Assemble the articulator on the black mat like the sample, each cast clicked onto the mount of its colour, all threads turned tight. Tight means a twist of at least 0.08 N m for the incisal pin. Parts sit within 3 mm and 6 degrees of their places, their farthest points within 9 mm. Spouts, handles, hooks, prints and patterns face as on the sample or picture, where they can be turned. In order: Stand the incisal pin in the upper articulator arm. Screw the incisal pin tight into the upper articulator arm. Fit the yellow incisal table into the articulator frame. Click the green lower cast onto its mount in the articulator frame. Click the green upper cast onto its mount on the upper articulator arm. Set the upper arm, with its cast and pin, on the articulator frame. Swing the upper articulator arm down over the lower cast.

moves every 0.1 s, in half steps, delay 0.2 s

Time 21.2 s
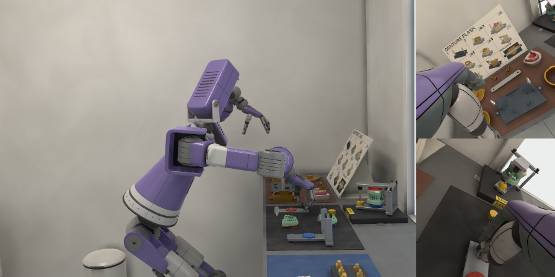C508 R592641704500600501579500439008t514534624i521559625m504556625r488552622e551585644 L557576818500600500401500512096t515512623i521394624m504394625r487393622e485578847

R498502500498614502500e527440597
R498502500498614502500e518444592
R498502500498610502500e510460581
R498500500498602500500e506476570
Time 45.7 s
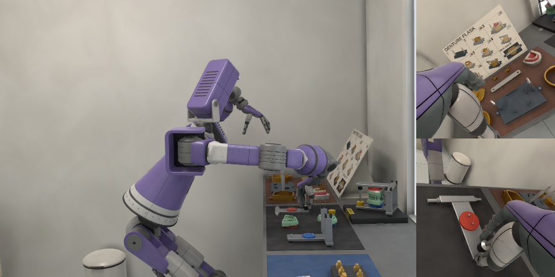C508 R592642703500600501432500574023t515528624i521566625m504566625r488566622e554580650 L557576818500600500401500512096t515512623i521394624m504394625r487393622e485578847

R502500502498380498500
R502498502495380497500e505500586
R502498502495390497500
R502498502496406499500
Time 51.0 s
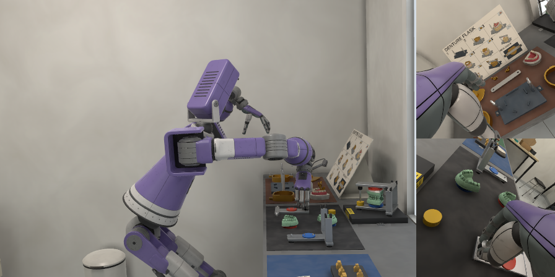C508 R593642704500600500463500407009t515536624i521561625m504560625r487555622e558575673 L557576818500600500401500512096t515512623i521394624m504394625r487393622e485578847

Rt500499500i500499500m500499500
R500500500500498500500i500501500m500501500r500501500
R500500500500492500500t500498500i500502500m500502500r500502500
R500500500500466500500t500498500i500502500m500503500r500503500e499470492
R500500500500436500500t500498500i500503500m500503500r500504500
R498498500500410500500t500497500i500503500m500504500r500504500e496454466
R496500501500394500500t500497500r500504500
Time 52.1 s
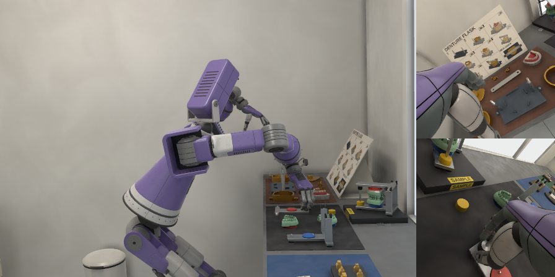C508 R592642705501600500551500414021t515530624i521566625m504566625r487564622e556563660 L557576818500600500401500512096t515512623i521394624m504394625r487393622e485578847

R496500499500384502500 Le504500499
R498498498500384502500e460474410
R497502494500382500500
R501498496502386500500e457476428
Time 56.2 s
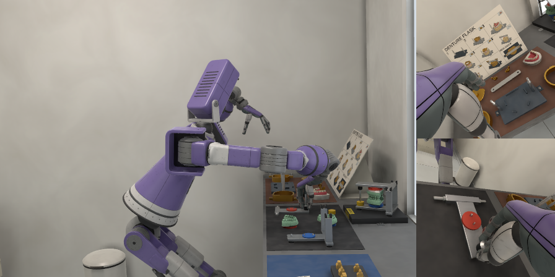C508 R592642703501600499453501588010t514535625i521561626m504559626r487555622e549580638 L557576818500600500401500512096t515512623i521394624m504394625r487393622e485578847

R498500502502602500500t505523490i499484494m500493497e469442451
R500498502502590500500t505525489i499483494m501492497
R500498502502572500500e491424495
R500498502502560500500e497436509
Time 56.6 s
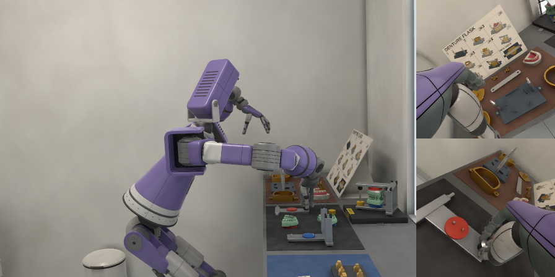C508 R592642703501600499523501597007t514537624i521561625m503559625r487555622e542570627 L557576818500600500401500512096t515512623i521394624m504394625r487393622e485579847

R498500502500558502500e499462506
R496500503500558502500e497510492 Le500502500
R498500502500564500500e495548483 Le500500498
R502500502500566500500e498562486
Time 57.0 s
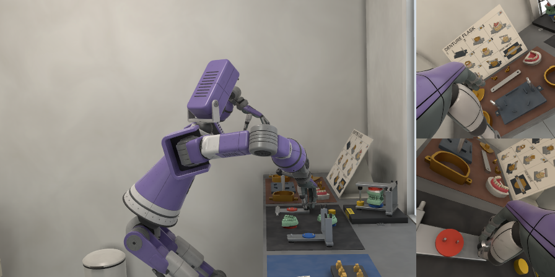C508 R591642704500600499561501579007t513538624i522561626m504559625r487555622e541562627 L557576818500600500401500512096t515512623i521394624m504394625r487393622e485578847

R504500501500578500500
R504500501500594498500t506524489i498483493
R502498502500596498500e532524545
R502498502500586498500
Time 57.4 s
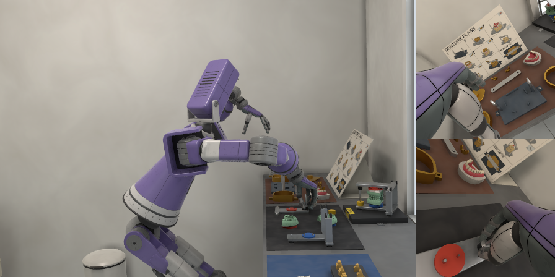C508 R591642704499600500592501539007t514538624i522561626m504559625r487555622e543573628 L557576818500600500401500512096t515512623i521394624m504394625r487393622e485578847

R502498502500558500500
R500500500500528500500
Rt506524490
R500500500t505517494i500487496m500495498
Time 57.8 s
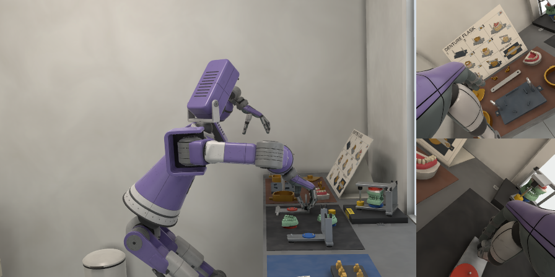C508 R592642704501600500599499489007t514537624i521561625m504559625r487555622e548576635 L557576818500600500401500512096t515512623i521394624m504394625r487393622e485578847

hold
R500500502500506500500
R500502500500516500500
R500504500500526500500e512500522
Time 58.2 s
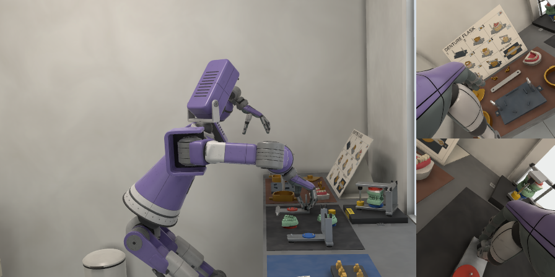C508 R592642704501600500599499488008t515537624i522561626m503558625r487555622e548576636 L557576818500600500401500512096t515512623i521394624m504394625r487393622e485578847

R500502500500530502500
R500502500498532502500i498486495
R500502500498534500500t504519493
R500502500500534500500t504518494
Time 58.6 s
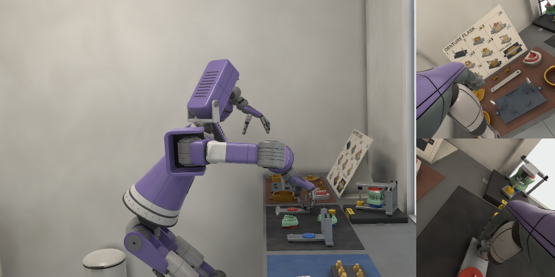C508 R592642704500600501596500471007t515537624i522561626m503558625r487555622e550577640 L557576818500600500401500512096t515512623i521394624m504394625r487393622e485578847

R500502500500534500500t504521492i499484494m501495498
R500502500500534500500t504522491m501495497
R500502500500534500500t504521492e509508529
R500502500500534500500t505523490i498483493m501494497
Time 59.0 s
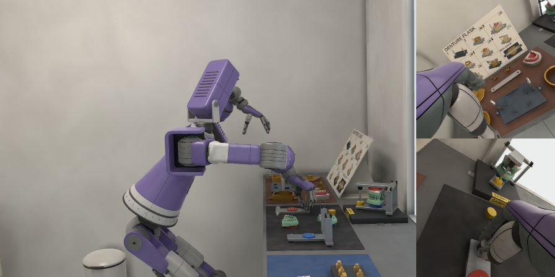C508 R592642705500600500586500449007t515537624i522561626m504558625r487555622e553579646 L557576818500600500401500512096t515512623i521394624m504394625r487393622e485578847

R500502500500534500500t506524490
R500502498500534500500t506517494i498487495m500495498e509500527
R500502498500534502500t506519493i498486495m500494498e512484532
R500502500498534502500t507522491i498484494m500493497
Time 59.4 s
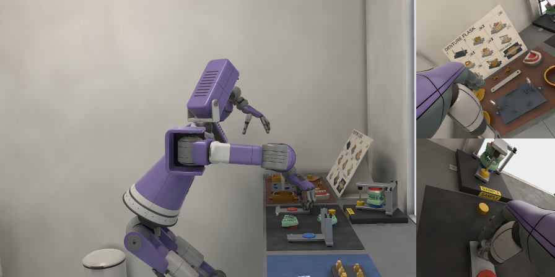C508 R592642705501600500569500428007t514537624i522560625m504559625r487555622e554580652 L557576818500600500401500512096t515512623i521394624m504394625r487393622e485578847

R500500500498532500500t507524490i498483493
R500502500500528500500t508525490m501492497e503502520
R500502500500518500500
R500500500500514500500e502492512
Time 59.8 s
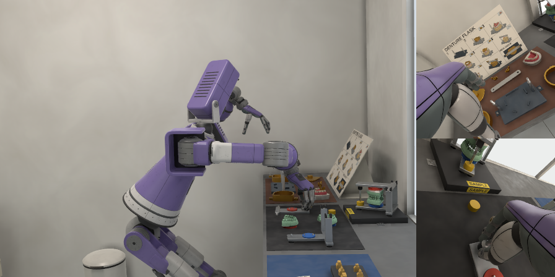C508 R592642704500600500553499415007t513537624i521560625m503559625r487555622e556579657 L557576818500600500401500512096t515512623i521394624m504394625r487393622e485578847

R500502500500512500500
R500500500500498500500
Rt511525490m501491496
hold
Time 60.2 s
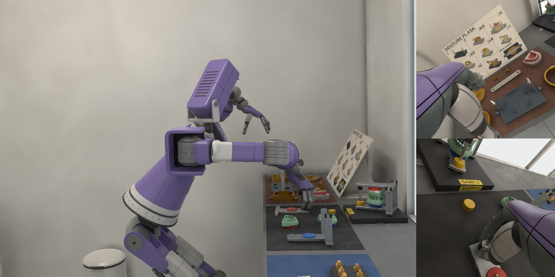C508 R592642704500600500545499411007t512537624i521560625m504559625r487555622e556578658 L557576818500600500401500512096t515512623i521394624m504394625r487393622e485578847

hold
hold
R500500502500508500500e501496506
R500500500500518500500e502488514
R500500500500524500500
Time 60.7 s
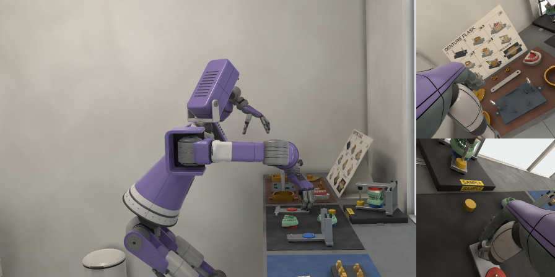C508 R592642704500600500547499412007t513537624i521560625m504559625r487555622e556578658 L557576818500600500401500512096t515512623i521394624m504394625r487393622e485578847

R500500500500528500500t511525489
R502500502500526500500e503494520
R502500502500522500500e503480518
hold
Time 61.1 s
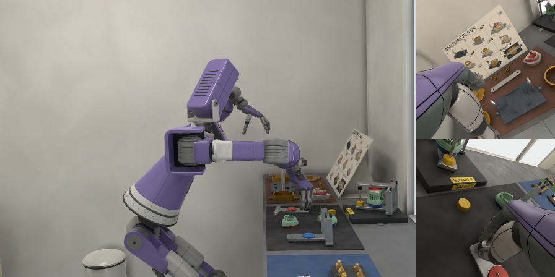C508 R592642704500600500531500405007t513537624i521560625m504559625r487555622e557577662 L557576818500600500401500512096t515512623i521394624m504394625r487393622e485578847

R500500500500506500500
Rt512525489
hold
hold
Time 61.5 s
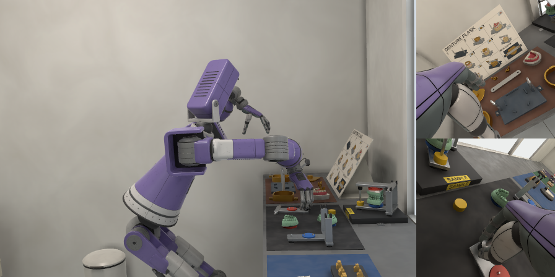C508 R592642704500600500526500403007t513537624i521560625m504559625r487555622e557575664 L557576818500600500401500512096t515512623i521394624m504394625r487393622e485578847

hold
hold
hold
hold
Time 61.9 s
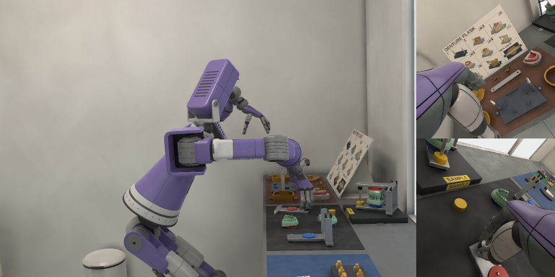C508 R592642704500600500526500403007t515537624i521560625m504559625r487555622e557575664 L557576818500600500401500512096t515512623i521394624m504394625r487393622e485578847

hold
hold
hold
hold
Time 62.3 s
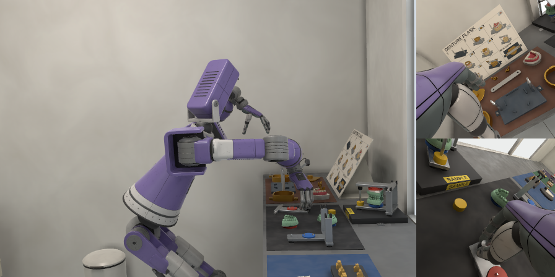C508 R592642704500600500526500403007t516537624i521561625m504559625r487555622e557575664 L557576818500600500401500512096t515512623i521394624m504394625r487393622e485578847

hold
Rt508524490
hold
hold
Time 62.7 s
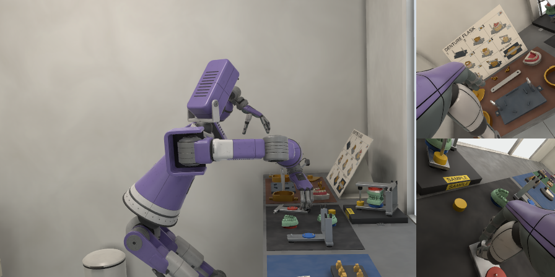C508 R592642704500600500526500403007t517537624i520561625m504559625r487555622e557575664 L557576818500600500401500512096t515512623i521394624m504394625r487393622e485578847

R500500500500486500500t505516494i500488496m500495497
R500500500500476500500t501504499i500497499m500499499
R500500500500480500500t500499500i500501500m500501500r500501500
Rt500498500i499501500m500502501r500502500
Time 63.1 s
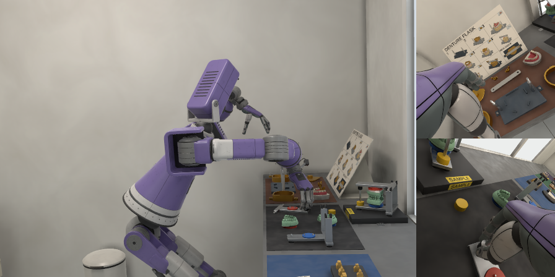C508 R592642704500600500536500407009t517537625i521562626m504559625r487555622e557574662 L557576818500600500401500512096t515512623i521394624m504394625r487393622e485578847

Rt500498500i499502500m500503501r500503500
Rt500498500i500502500m500503500r500503500
R500496500t499492500i500507500m501508500r500509500
R500488500t499487500i500511500m501514500r500516500
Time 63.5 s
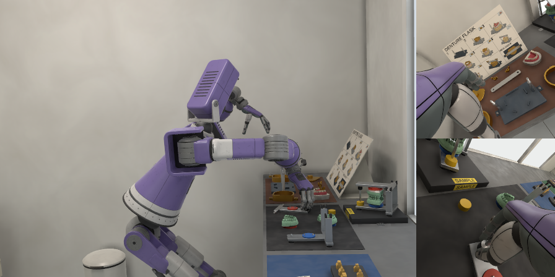C508 R592642704500600499537499407013t517534625i520564626m503561625r487557622e557574661 L557576818500600500401500512096t515512623i521394624m504394625r487393622e485578847

R500478500t499485500i500513500m500514500r500513500
R500470500i500508500m500509500r500512500
R504460499i501503500e497468496
R511456496e498458502
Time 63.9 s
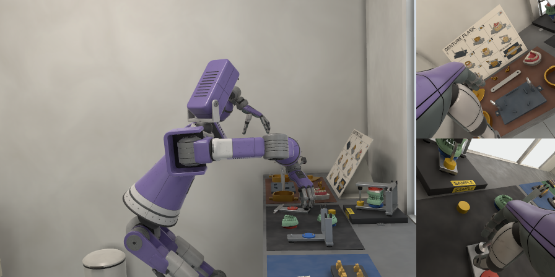C508 R592638704500600500537499407042t515520625i521577626m504576625r487573622e557572661 L557576818500600500401500512096t515512623i521394624m504394625r487393622e485578847

R528458487500502500500e496452501
R545470478500504500500e499470504
R569480468500508500500e499488504
R581498463500508500500e502504512
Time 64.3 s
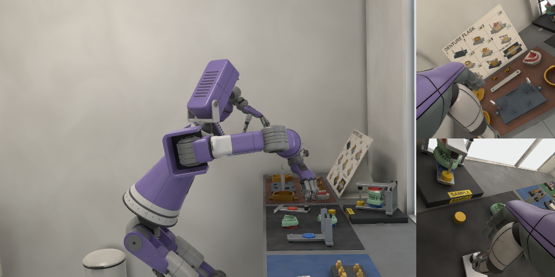C508 R598630702500600500536499407044t515518625i521577626m504577625r487577622e556564661 L557576818500600500401500512096t515512623i521394624m504394625r487393622e485578847

R581504463502508500500
R566512470
R543512480500502498500
R524510488500502498500
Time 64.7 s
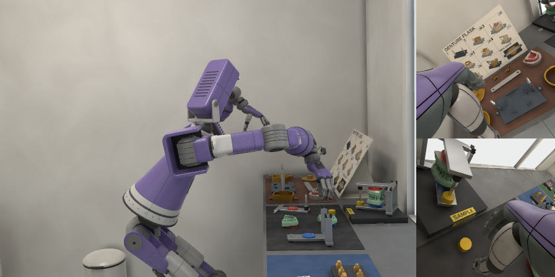C508 R613631695499600501531501405044t515518625i521577626m504577625r487577622e557566664 L557576818500600500401500512096t515512623i521394624m504394625r487393622e485578847

hold
R504502497
R500502500
hold
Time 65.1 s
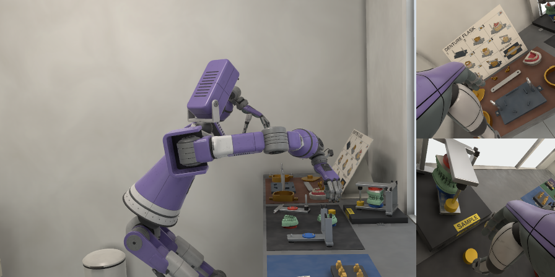C508 R616632694500600500530500405044t515518625i521577626m504577625r487577622e557567665 L557576818500600500401500512096t515512623i521394624m504394625r487393622e485578847

hold
hold
R500508500
R500518502498500500500
R500532502
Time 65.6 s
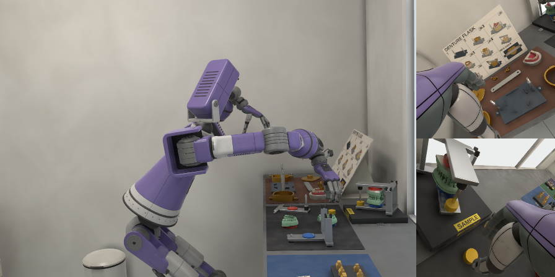C508 R616632694500600500530500405044t515518625i521577626m504577625r487577622e557568665 L557576818500600500401500512096t515512623i521394624m504394625r487393622e485578847

R500542502
R500544500500498500500
R500540502
R500530500
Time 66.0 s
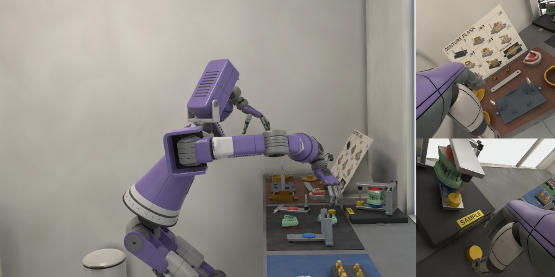C508 R616639694500600500530500405044t515518625i521577626m504577625r487577622e557573666 L557576818500600500401500512096t515512623i521394624m504394625r487393622e485578847

R500518500
hold
hold
R500500500
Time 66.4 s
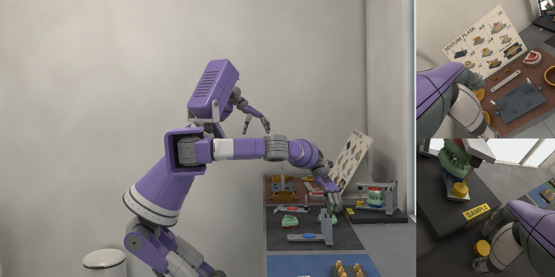C508 R616644694500600500531500405044t515518625i521577626m504577625r487577622e557575667 L557576818500600500401500512096t515512623i521394624m504394625r487393622e485578847

hold
Rt500505500i500496500m500497500r500497500
Rt500507500i500494500m500495500r500494500
Ri500494500m500495500
Rt500505500i500493500m500495500r500494500
Rt499505500i500493500m500495500r500494500
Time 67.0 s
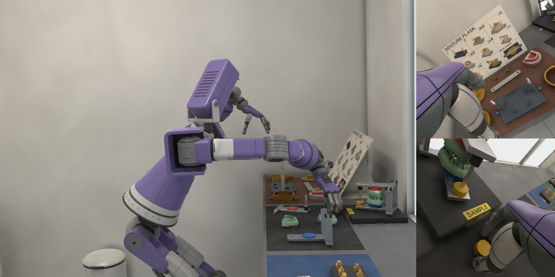C508 R616644694500600500531500405035t515523625i521573626m504573625r487573622e557575667 L557576818500600500401500512096t515512623i521394624m504394625r487393622e485578847

Rt499505500i500493500m500495500r500494500
Rt500505500i500493500m500495500r500494500
Rt500500499i500498500m500495500r500494500
Rm500495500r500494500
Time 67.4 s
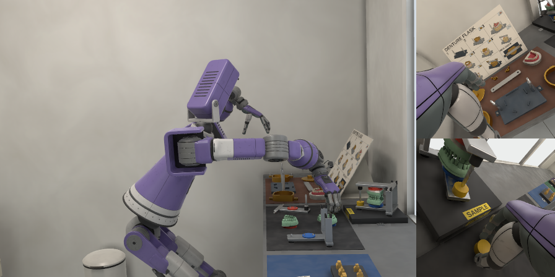C508 R616644694500600500531500405024t515527625i521566626m504567625r487565622e557575667 L557576818500600500401500512096t515512623i521394624m504394625r487393622e485578847

Rt501506499i499494499m500500499r500495500
Rt501514497i499491498m500500499
Rt501517496i499490497m500499499
Rm500497499
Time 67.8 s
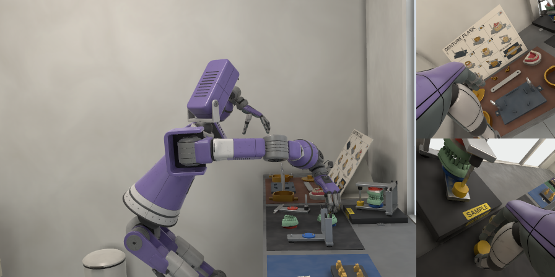C508 R616644694500600500531500405022t515527625i521564626m504565625r487559622e557575667 L557576818500600500401500512096t515512623i521394624m504394625r487393622e485578847

hold
Rt503514497m500496499
R500494500i500489497
R497484496500498500500
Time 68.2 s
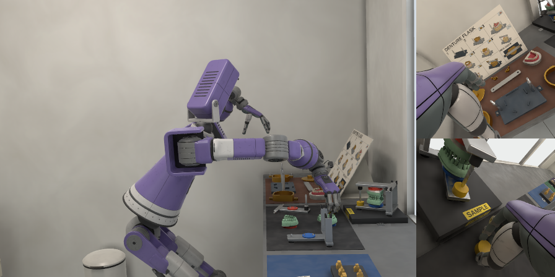C508 R616644694500600500531500405021t514529624i521564626m504565625r487558622e557575667 L557576818500600500401500512096t515512623i521394624m504394625r487393622e485578847

R490468488500490500500t502515496e497468472
R481452475500482500500
R468436457500470500500t502516495
R455424443500458502500t502517495i498488496m500495498
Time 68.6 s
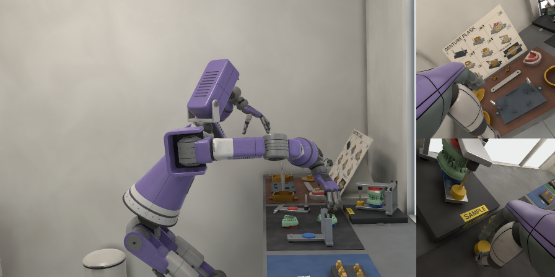C508 R614638691500600499537499407020t515529625i522563626m504565625r487558622e556570661 L557576818500600500401500512096t515512623i521394624m504394625r487393622e485578847

R445418428500446502500t502518495i498487496
R439422421500440502500e423440361
R434438416500438502500e405452364
R432454412500436502500
